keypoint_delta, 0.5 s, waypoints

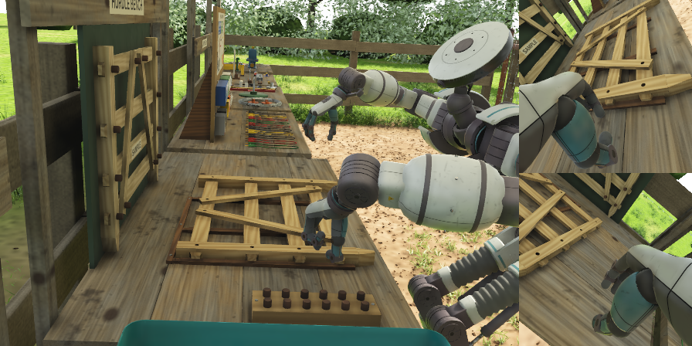R 267 429 1970, 1 100 0, -98 1 -19, 52, tips 21 22 153, 30 94 155, 5 94 155. L 169 508 1061, -1 100 3, 49 3 -87, 16, tips 24 -32 133, 26 -83 135, 9 -54 93. Base. Camera 588, 1 29 96, 100 -5 0

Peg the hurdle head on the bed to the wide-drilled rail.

R500500500496500500505500501t500500500i500500500m500500500 L555505389504499509491500486t500499500i501505499m500500499 B500500500
